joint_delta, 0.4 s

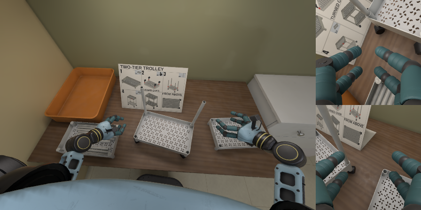R joints -28 11 24 129 66 -63 38, 417 -260 244, 71 49 -50, 57 -82 1, 70, tips 19 -43 131, 19 43 131, -19 43 131, -19 -43 131. L joints -41 9 13 127 50 -43 -4, 377 245 155, 73 -33 -60, -68 -41 -61, 19, tips 19 17 131, 19 -18 131, -19 -17 131, -19 17 131. Torso joints 801. Base. Head 8 56. Camera 121 10 750, 55 8 -83, 14 -99 0

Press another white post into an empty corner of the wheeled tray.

R500500500500500500500499t500500500i500500500m500500500r500500500 L501525554554338318614500t500500500i500500500m500500500r500500499
